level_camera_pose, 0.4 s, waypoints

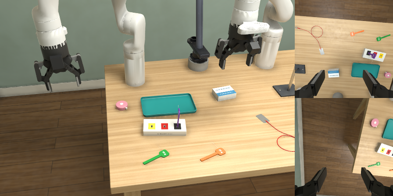R -270 539 793, 5 100 -4, 96 -4 29, 79. L 282 515 867, 0 100 0, -98 0 -21, 85. Camera 799, -1 60 80, 100 1 0
R433635448505600496596496529079 L571629467500600500402500479085

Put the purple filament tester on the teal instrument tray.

R448642451522597487586488550067 L586623470
